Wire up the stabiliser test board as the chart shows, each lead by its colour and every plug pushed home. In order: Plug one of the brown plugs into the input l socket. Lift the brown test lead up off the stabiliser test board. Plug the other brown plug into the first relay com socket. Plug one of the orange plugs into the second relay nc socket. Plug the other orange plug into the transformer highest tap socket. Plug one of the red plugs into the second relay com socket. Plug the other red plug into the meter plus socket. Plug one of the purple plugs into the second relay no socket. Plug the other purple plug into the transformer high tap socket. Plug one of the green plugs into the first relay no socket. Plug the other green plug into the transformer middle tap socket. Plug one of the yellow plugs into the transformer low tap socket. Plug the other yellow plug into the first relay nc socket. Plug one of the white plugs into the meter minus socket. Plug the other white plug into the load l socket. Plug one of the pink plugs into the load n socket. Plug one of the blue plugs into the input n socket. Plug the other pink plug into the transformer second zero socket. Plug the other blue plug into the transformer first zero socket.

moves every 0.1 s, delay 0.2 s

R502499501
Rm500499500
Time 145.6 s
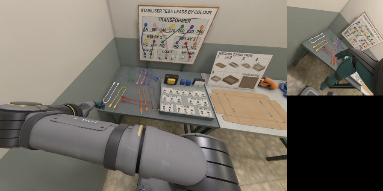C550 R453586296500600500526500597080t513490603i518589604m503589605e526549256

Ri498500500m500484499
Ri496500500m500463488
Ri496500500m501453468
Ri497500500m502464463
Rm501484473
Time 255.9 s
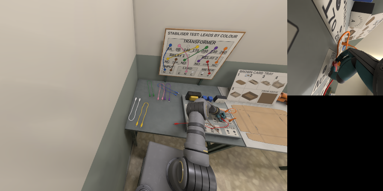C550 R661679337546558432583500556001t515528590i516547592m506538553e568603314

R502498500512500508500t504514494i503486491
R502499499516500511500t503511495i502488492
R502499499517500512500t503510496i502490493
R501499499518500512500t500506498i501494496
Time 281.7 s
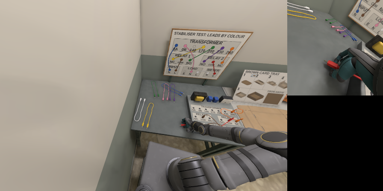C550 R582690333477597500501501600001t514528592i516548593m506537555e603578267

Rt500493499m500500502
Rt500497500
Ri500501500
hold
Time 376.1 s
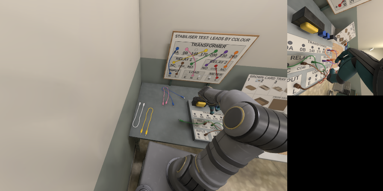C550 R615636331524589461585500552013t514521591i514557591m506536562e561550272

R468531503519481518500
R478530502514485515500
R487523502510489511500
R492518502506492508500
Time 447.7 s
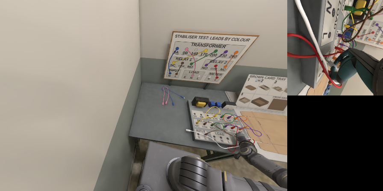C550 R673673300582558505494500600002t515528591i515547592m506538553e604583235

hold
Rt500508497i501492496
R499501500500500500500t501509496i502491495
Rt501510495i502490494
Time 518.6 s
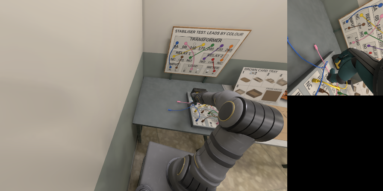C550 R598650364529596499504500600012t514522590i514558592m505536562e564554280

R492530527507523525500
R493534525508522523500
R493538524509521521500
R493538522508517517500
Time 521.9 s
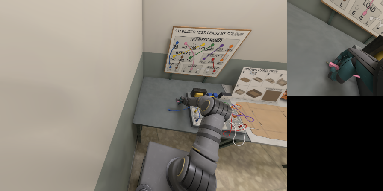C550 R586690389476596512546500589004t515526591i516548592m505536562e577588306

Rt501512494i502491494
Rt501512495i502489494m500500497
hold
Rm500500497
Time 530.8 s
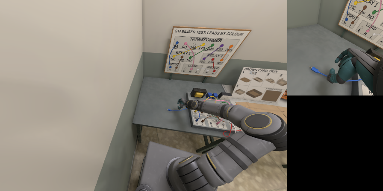C550 R572670365462592506518501598013t514521590i514557592m505536562e596575278

R495511498
hold
hold
hold
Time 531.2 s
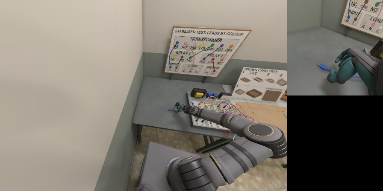C550 R568678363452587509517500599013t514521590i514557592m505536562e604586276

R493506503
R487513507
R482519509499499500500
R482521510
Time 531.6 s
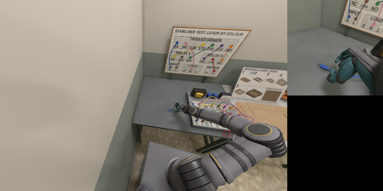C550 R567679364452587509517500599013t514521590i514557592m505536562e603587277

R487520507
R492519504
R497516501
R499513500
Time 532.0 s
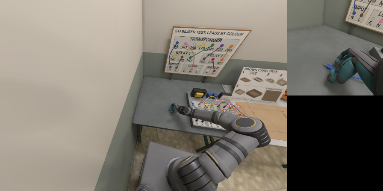C550 R561687367452587507516501599013t514521590i514557592m505536562e601591285

R500508500
hold
hold
Rt500503500i500497500
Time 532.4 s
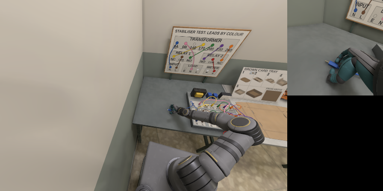C550 R561691367452587508517500599013t514521590i514557591m505536562e601594287

Rt500505500i500495500
hold
R500500500i500495500
Ri501495500
Rt500502500i501495500
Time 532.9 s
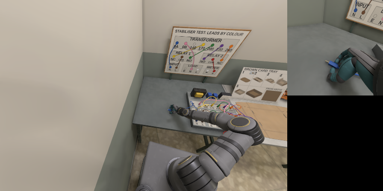C550 R561691367452587508517500599008t515524590i515553591m505536562e601594287

Rt500502500i501495500
Rt500500499i500498499
Rt501505497i501495496m500500499
Rt501510495i502491494m500500497
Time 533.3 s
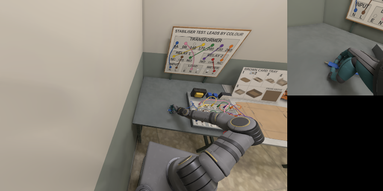C550 R561691367452587508517501599004t515526591i516549592m505536562e601594287

R500498500t501506497i501495497
R500485500t500504498i500497499m500500497
R500470500500500499500t500503499i499498500m500500497
R500454501499500495500
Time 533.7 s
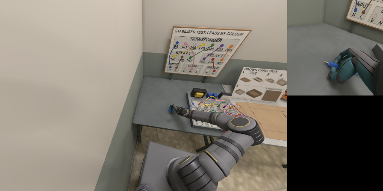C550 R561691367452587508516501599002t515527590i517547590m505536559e601594287

R500443502498500490500t501506498i501495499m500500497
R499434504497500484500t501508497i501494498
R500428505496500479500t501509496i501493496m500500498
R505427507496499476500t501510496i501492496m500501498
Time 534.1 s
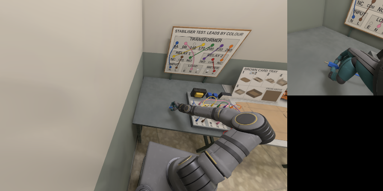C550 R561677367457590507517500599002t514527590i516547591m505536556e594579285

R512427509495499474500t502511495i502491495
R523431511495500473500t502512494i502490494
R533434513495500471500m500501499
R544442514495500469500t502512494i501489494
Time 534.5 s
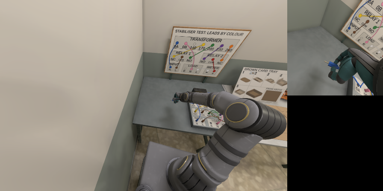C550 R564652369484599502516501599002t514528590i516547591m505537554e569556281

R553452514495500468500
R561469514495500468500
R565487513495500469500
R565512510495500469500
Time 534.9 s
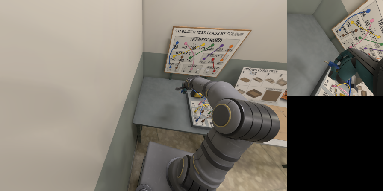C550 R578630374520598496516500599002t515528590i516547591m505538553e557552278

R561533507495500470500
R553551504495499471500
R545559502496499473500
R532563501496499476500
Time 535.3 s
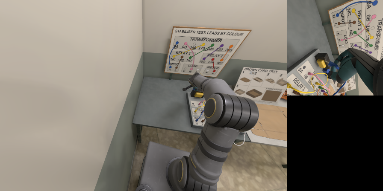C550 R602631377554583491516500599002t515528590i516547591m505538553e557556287

R521563501497499480500
R511558501498499486500
R505551501499499492500e494538526
R502541500
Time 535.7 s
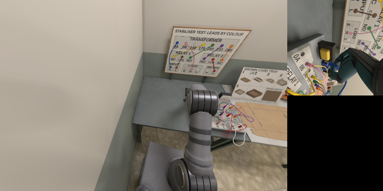C550 R616652377576563487516500599002t515528590i516547591m505538553e551570303

R501531499t502511495i502491496
R500519499t501507497i501494498
Rt501506497i500495498
hold
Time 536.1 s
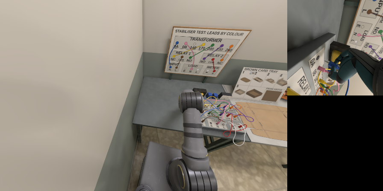C550 R617667378581558487516500599002t515528590i516547591m505538553e550581310

Rt501506497
hold
hold
hold
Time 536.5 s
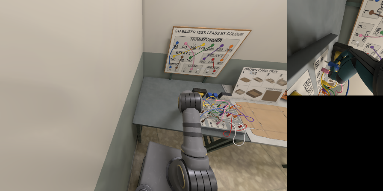C550 R617670378581558487516500599002t515527590i516547592m505538553e550583311

hold
R502500501
R504501503
R503503502
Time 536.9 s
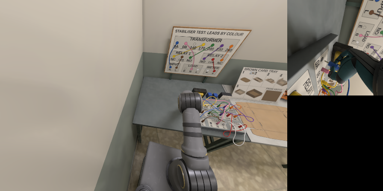C550 R617670378581558487516500599002t515527590i516547592m505538553e550583311

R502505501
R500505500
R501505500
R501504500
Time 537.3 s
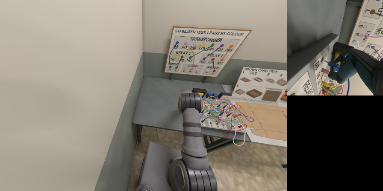C550 R618671378581558487516500599002t515527590i516547592m505538553e551584312

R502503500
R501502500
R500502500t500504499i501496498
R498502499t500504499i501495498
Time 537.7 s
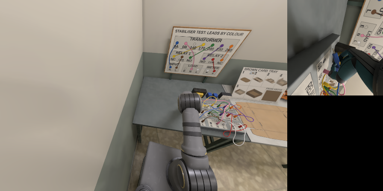C550 R618672378581558487516500599000t516531588i516544590m505538553e551585312

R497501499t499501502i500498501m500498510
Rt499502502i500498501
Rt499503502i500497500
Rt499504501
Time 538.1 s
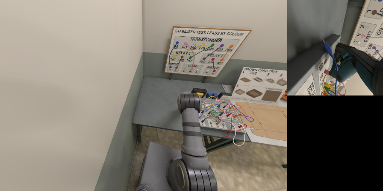C550 R617673378581558487515500599000t516533589i517542590m505537555e551586312

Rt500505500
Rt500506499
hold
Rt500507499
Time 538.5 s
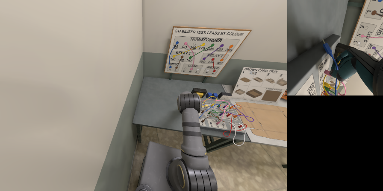C550 R617673378581558487515500599000t514534592i516542592m505536562e551585312

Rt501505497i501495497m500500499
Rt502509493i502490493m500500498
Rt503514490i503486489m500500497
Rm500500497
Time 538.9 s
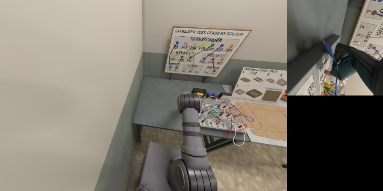C550 R617673378581558487515500599000t514536592i516543593m505536562e551585312

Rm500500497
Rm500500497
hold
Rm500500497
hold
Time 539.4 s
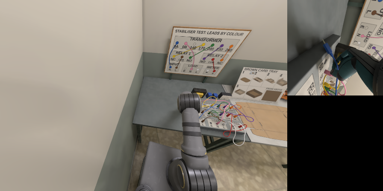C550 R617673378581558487515500599000t513536591i516542592m505536557e551585312

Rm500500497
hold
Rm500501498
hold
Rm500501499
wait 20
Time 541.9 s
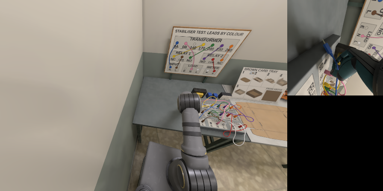C550 R617673378581558487515500599000t513536591i516542592m506538553e551585312

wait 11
Rt503512492i503488491
Rt502503497i501498496m500499503
Rt501490500i499512499m500499504
Rt500483500i498518499m500499508
Rt500485500i498517501m500501506
Rt499489500m500500505
hold
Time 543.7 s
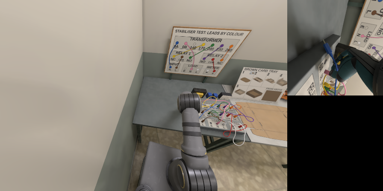C550 R617673378581558487515500599003t514528591i515552591m506536557e551585312

Rt500497500
R500500499
R500499497
R499499495
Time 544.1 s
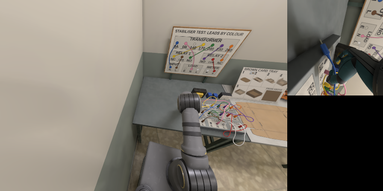C550 R617673378581558487515500599019t514518591i514562592m506536562e551585312

R499499494
R498498493
R496495494
R493489497
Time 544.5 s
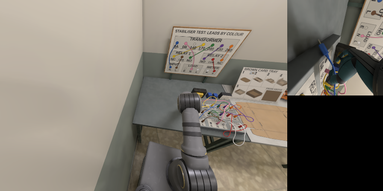C550 R617673377581558487515500599019t514517591i514562592m506536562e550585312

R489481500
R487476503501501505500
R490479502502502515500
R495485502504503524500
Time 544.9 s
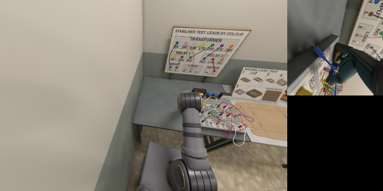C550 R614669376581558487515500599019t514517591i514562592m506536562e549581310

R499490501505503529500
R499492501506503530500
R499493501506503530500
R499495502507503530500
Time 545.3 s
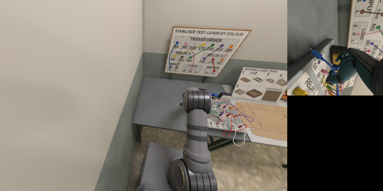C550 R611664376564576488519500598019t514517591i514562592m506536562e553573305

R499496502507503530500
R499496502507503530500
R499498502508503530500
R500501502508503529500
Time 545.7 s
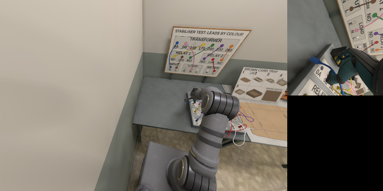C550 R609663377531595492522500597019t514517591i514562592m506536562e569569297

R500506502507503526500
R501507501506502520500
R501506500504501512500
hold
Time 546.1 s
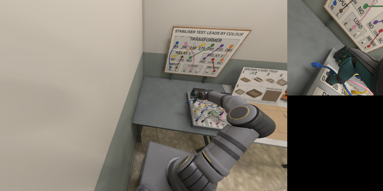C550 R607664378497600501526500597019t514517591i514562592m506536562e591576287

hold
hold
hold
hold
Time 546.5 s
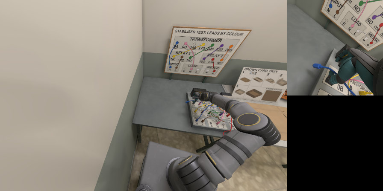C550 R607665378487599504527500596019t514517591i514562592m506536562e596580284

R499500500
R499501499
hold
hold
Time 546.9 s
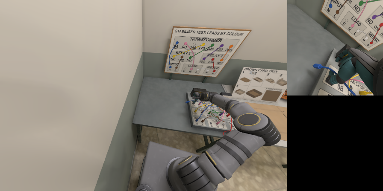C550 R607665378486599504527500596019t514517591i514562592m506536562e596580284

hold
hold
hold
R495503501
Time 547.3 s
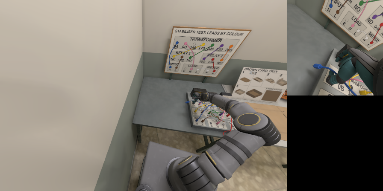C550 R607666378486599504527500596019t514517591i514562592m506536562e596580284

R489507503
R479514505
R473520507
R471527507
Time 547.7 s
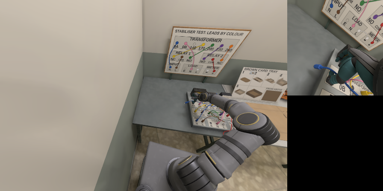C550 R605667379486599504527500596019t514517591i514562592m506536562e595580285

R474533506
R480535504
R487533502
R492527500
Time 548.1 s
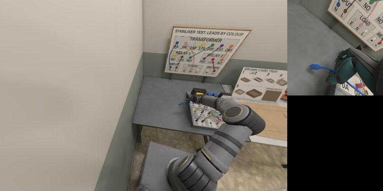C550 R596676381486599504527500596019t514517591i514562592m506536562e589580293

R495521498
R496513493
R496507488
R497501485
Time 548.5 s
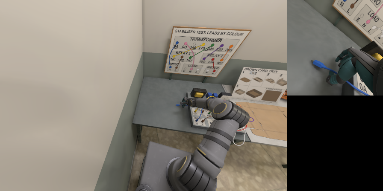C550 R592687381486599504527500596019t514517591i514562592m506536562e585585299

R496497486
R498489491
R500481495
R504474499
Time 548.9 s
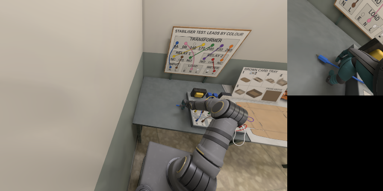C550 R590688377487599504527499596019t514517591i514562592m506536562e583582299

R505472500
R507475502
R506480502
hold
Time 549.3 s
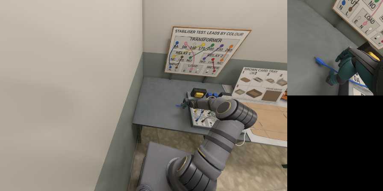C550 R591680375487599504527500596019t514517591i514562592m506536562e584577295

R502495501
hold
hold
hold
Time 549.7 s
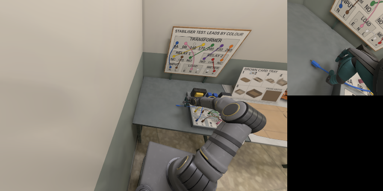C550 R593675376487599504527500596019t514517591i514562592m506536562e586575292

Rt500503500i500497500
Rt500504499i500496499
Rt500502500i500498500
Rt500501499i500498499
Rt500505499i501494498m500500498
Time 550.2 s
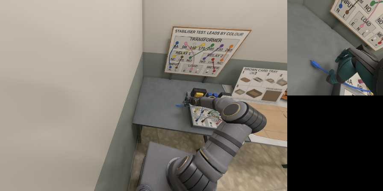C550 R593675376486599504527500596015t514520590i514559591m506536562e586575292

Rt500501500i500499500m499500500
Rt500503499i500496499m500500499
Rt500499501i499502502m500500501
Ri500501501
hold
Ri500501500
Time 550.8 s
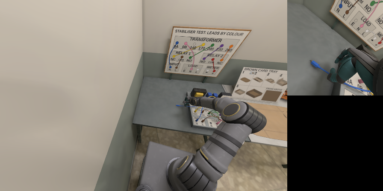C550 R593675376486599504527500596011t514523590i514556591m505536561e586575292

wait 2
R492507502501502503500
R483516504501505506500
R477524505502507509500
R477526505503507510500
R482525504503506507500
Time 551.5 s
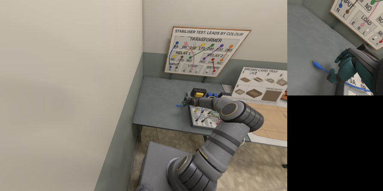C550 R590677377483598505529500596012t514522591i514557592m505536562e585576294

R488522502502503504500
R494518501
R498514500
R500508500
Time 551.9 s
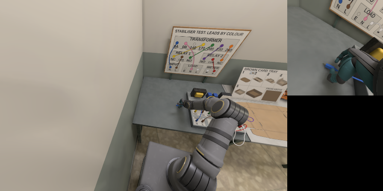C550 R583686378475596510536500593012t514522591i514557592m505536562e582581300

hold
hold
R500500500
hold
